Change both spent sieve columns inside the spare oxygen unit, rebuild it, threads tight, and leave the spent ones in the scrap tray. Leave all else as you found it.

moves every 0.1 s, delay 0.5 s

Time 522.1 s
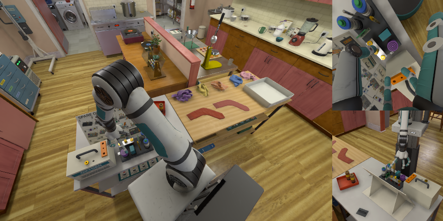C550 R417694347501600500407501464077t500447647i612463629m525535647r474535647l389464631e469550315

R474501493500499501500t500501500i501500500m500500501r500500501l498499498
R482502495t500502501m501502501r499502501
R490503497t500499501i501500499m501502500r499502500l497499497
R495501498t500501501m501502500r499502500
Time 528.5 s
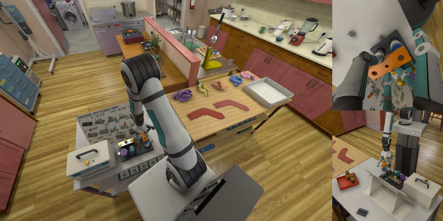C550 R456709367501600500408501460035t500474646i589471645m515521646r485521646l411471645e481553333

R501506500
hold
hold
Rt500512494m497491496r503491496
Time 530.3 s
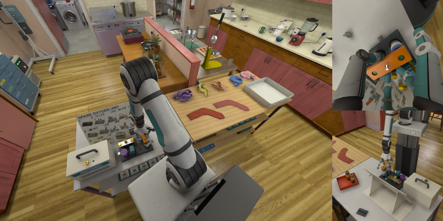C550 R455715367501600500408501461047t500468647i591471644m518525646r482525646l409471644e478558337

R502468499i503499497
R502474500
R501483500
R501491500i503499497
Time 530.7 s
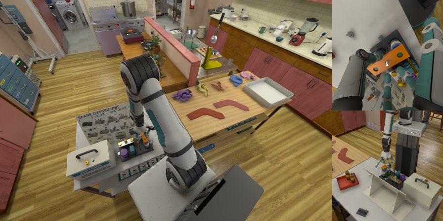C550 R455709367501600500408501461049t500467647i608465633m519526647r481527647l393465634e480555334

hold
hold
hold
Rt500495502i501500500m503504502r497504502l502500502
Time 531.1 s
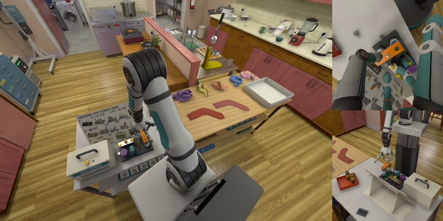C550 R455697368501600500408501461049t500467647i610464632m519526647r481527647l388464629e485547327

Rt500479505i493502505m512517504r488516504l509503507
Rt500464504i483506512m524533503r477532503l518506513
Rt500453498i478507513m528539498r472539498l523507514
Rt500466495i482506510m522530495r478530495l518506510
Rt500479495
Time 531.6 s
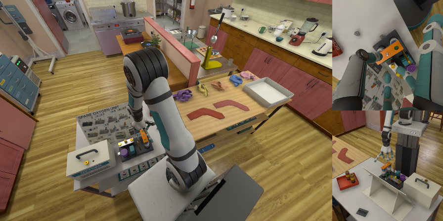C550 R455696367501600500408501461050t500467647i611464631m519526647r480527647l388464629e486546326

hold
hold
Rt500499500m501501500
Rt500503500i498500500m499499500r501499500l502501500
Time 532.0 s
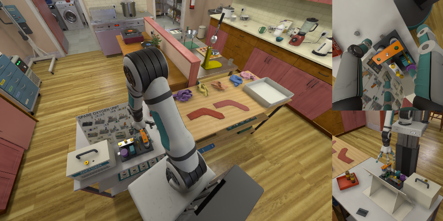C550 R455696367501600500408501461138t500422650i593470643m545562650r455562650l407470643e486546326

R499498498t500508500i495502500m497496500r503496500l505502500
R496496497t500511500i492502500m495493500r505494500l508502500
R490495493500499501500t500511500i491503500m495492500r506493500l509503500
R482495489500497501500t500509500i490503500m494492500r506492500l509503500
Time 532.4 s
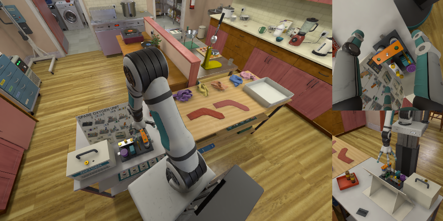C550 R455696367501600500408501461158t500409646i586472646m552572646r447572646l414472646e486546326

R475496485500494500500t500506500i490503500m494492500r506492500l510503500
R470496482500490500500t500504500i490503500m494492500r506491500l510503500
R468496479500489500500t500505500i490503500m494491500r506491500l511503500
R468497479500488500500t500506500i490504500m493491500r506491500l511503500
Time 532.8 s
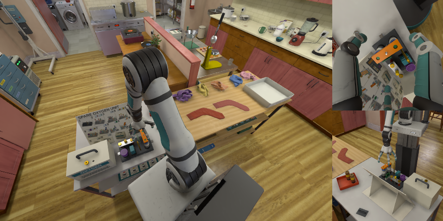C550 R454695366501600500408501461148t500419647i579474646m548567647r452567647l421474646e486545325

R468497480499488501500t500507500i489504500m493491500r507491500l511504500
R468497480499488501500t500508500i489504500m493491500r507491500l510504500
R467497480500488501500t500508500i489503500m493491500r507491500l510504500
R467498479500488501500t500508500i489503500m493490500r507491500l511503500
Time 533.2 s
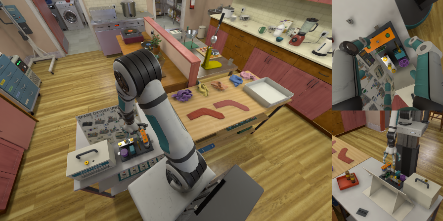C550 R442694360501600500413501451125t500428647i567478646m541557647r459556647l433478646e482545321

R467498479499488500500t500508500i489503500m493490500r507490500l511503500
R467498480499488500500t500509500i489504500m493490500r507490500l511503500
R467498480500488501500t500510500i489504500m493491500r507490500l511504500
R468498480500488501500t500510500i489504500m493491500r507491500l511504500
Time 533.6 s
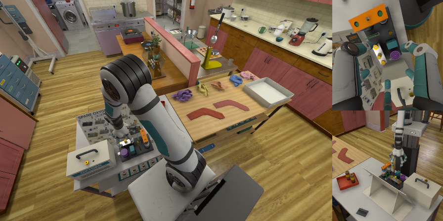C550 R427693351501600500423501436101t500437647i554483646m533546647r467545647l446483646e475547317

R468498480500488501500t500510500i489504500m493491500r507491500l511504500
R468499480500488501500t500511500i489504500r504494500l511504500
R467499480500488501500t500511500i495501500m497495500r503495500l505502500
R467499480499489500500t500511500i495501500m498496500r502496500l505501500
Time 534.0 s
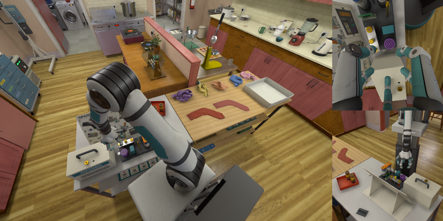C550 R412692342501600500436501423074t500448647i541487646m524534647r476534647l459487647e468549312

R467499480499488500500t500511500
R467499479500488501500t500503499i494502498m496494498r504495498l507502498
R468500479500489501500t500501500i499500500m499499500r501499500l501500500
R469500480500489501500t500502500i501500500m500501500r500501500l499500500
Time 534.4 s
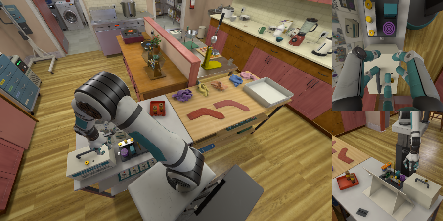C550 R397692333501600501452501413050t500461647i528491647m517524647r482525647l472491647e461553308

R471501483500491501500r499501500
R476501485500494500500m501501500
R484502489500497500500
R491502493
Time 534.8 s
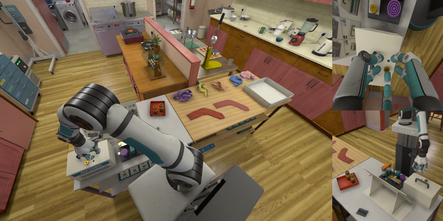C550 R382692324501600500468501405036t500471646i523492646m514520646r485520646l477492646e454559304

R497501497
R500500500499500501500
hold
hold
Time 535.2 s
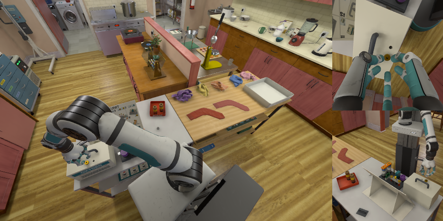C550 R369693317501600501479501402036t500474647i525492646m515521647r485521646l475492646e448566300

hold
hold
hold
hold
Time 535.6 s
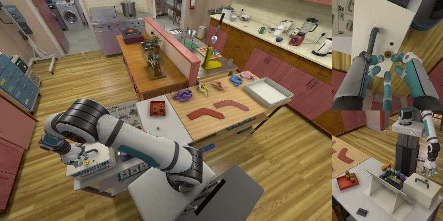C550 R367694316500600500480500402036t500474647i525492646m515521647r485521646l475492646e446568300

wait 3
R502505499
R503514499
R502524500
R502530500
R502527500
R502518500t500502500i499500500m499499500r501499500l501500500
R502510500t500505500i496501500m497496500r502497500l504501500
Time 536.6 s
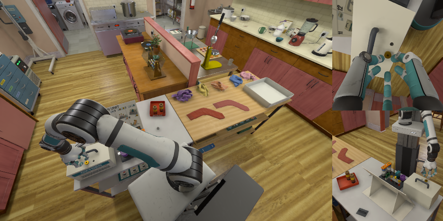C550 R367696316500600500480500402036t500474647i525492646m515521647r485521646l475492646e446568300

R502505500t500505500
R502502500t500505500i496502500m497496500r503497500l505502500
Rt500505500i496502500m497496500r503497500l505502500
Rt500505500i496502500m497496500r503497500l505502500
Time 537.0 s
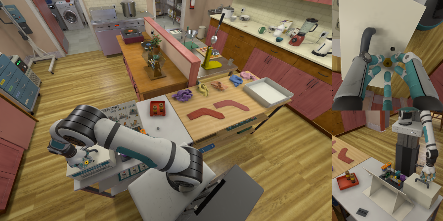C550 R368708316500600500480500402036t500474647i525492646m515521647r485521646l475492646e442575301

Rt500505500i495501500m497496500r502496500l505502500
Rt500500499i495501500m500500499r499500500l501500499
Rt500505497i495501497m496495496r503496497l506502497
Rt500511494i488504492m491487491r508489492l514504492
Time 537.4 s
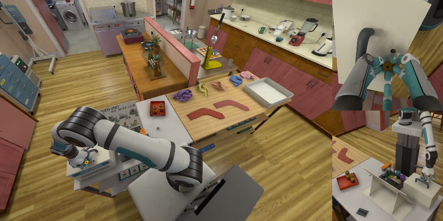C550 R368711316500600500480500402026t500480647i521493647m512517647r487518646l480493647e441577301

Rt500516491i481506487m487481487r513482488l522507487
R501497499t500517491i480507487m486480486r513481487l523508486
R501491499l522508486
R503483501
R509472504500498500500
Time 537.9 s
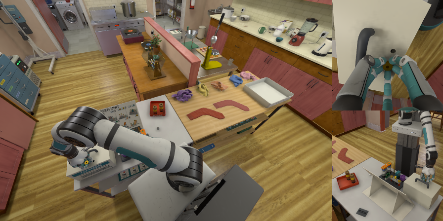C550 R368710316500600500480500402022t500482647i518495647m511516647r488516647l482494647e441577301

R516464509500496500500
R527465515500494500500
R538472521500492500500
R545480525500491500500
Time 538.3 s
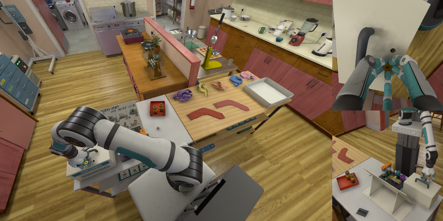C550 R368709315500600500480500402019t500484646i517495646m510515646r490515646l484494646e441577301

R547487527500490499500
R547494527500490499500l521509486
R548498527500491500500
R548500527501491500500
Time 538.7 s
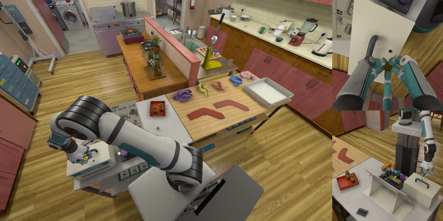C550 R374696319500600500485500401019t500484647i517495646m510515646r490515646l484494646e449565302

R548502527501490500500
R548504527500490499500
R548505527500491499500
R547507527500491500500
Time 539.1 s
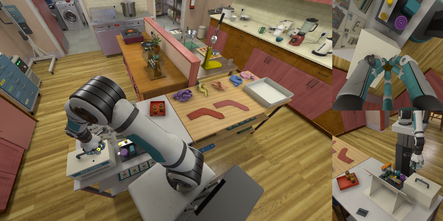C550 R394690331500600500500500400019t500484647i517495646m510515646r490515646l484494646e460554307

R547508527500491500500
R548510527501491499500
R547511527501490499500
R546512526500491500500
